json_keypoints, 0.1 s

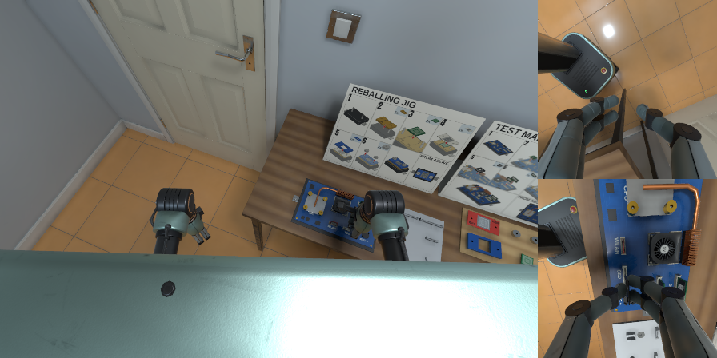R 338 -267 82, 7 -2 -100, 94 -34 7, 0, tips 0 -8 144, 12 7 146, -12 7 146. L 307 231 82, -3 3 -100, 77 64 -1, 24, tips 0 21 145, 12 -20 147, -12 -20 146. Base. Camera 113 1 872, 44 1 -90, 3 -100 0
{"right": {"points": [329.6, -264.2, 201.8, 328.6, -263.1, 81.4, 347.3, -270.0, 82.8], "thumb": [0.0, -8.1, 143.9], "index": [11.5, 7.1, 146.3], "middle": [-11.5, 7.0, 146.4]}, "left": {"points": [310.5, 227.9, 201.8, 323.3, 245.2, 81.7, 289.8, 217.0, 82.1], "thumb": [0.0, 20.9, 145.2], "index": [11.5, -19.8, 146.6], "middle": [-11.5, -20.3, 146.5]}, "base": [0.0, 0.0, 0.000]}

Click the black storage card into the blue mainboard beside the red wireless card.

{"right": {"points": [329.4, -263.5, 197.0, 328.4, -262.2, 76.6, 347.1, -269.1, 78.0], "thumb": [0.0, 4.5, 137.7], "index": [11.5, -5.1, 140.5], "middle": [-11.5, -5.5, 140.7]}, "left": {"points": [310.6, 227.9, 201.6, 323.5, 245.2, 81.6, 289.8, 216.9, 81.9], "thumb": [0.0, 21.0, 145.2], "index": [11.5, -20.0, 146.8], "middle": [-11.5, -19.9, 146.6]}}
